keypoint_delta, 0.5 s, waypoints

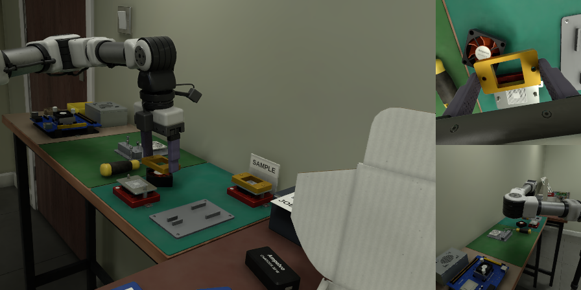R -98 288 768, 7 99 7, 71 0 -71, 79. Camera 359, 3 30 95, 100 -9 0

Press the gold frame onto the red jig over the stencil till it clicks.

R457509458509501495490501498
